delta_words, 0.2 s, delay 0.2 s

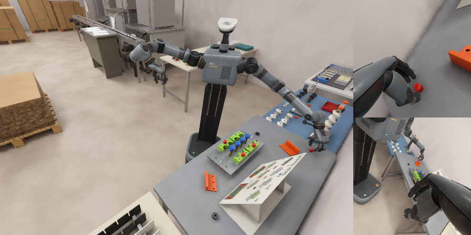R -99 486 1026, 0 100 -1, 99 0 -17, 30, tips 17 24 124, 26 70 125, 6 70 124, -13 41 66. L 991 855 801, 0 100 -1, -15 1 99, 35, tips 17 -21 124, 26 -72 125, 6 -73 125, -13 -40 67. Base. Camera 898, 1 61 79, 100 -2 0

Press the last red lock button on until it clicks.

R near 1t500500500i501500500m500500500r500500500 L down 21 near 1 open 1t500500500i500499500m500500500r500500500 B500500500
